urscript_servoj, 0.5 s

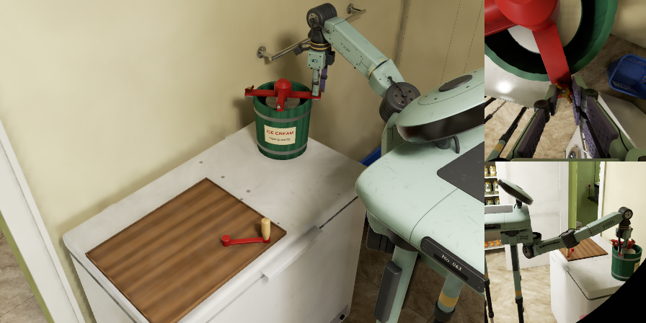R joints 55 116 -81 54 -74 112 -24, 772 -256 240, 0 0 -100, 46 -89 0, 20. Torso joints 613. Base. Camera -250 749 1067, 65 -44 -62, -59 -81 -4
servoj([0.9596, 2.0178, -1.4084, 0.9345, -1.2878, 1.9505, -0.4158])
rq_move(212)
set_torso([0.613])
set_base([0.000, 0.000, 0.0000])

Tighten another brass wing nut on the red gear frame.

servoj([0.9580, 2.0584, -1.4929, 0.9269, -1.2092, 1.9117, 0.7257])
rq_move(255)
set_base([0.000, 0.000, 0.0003])
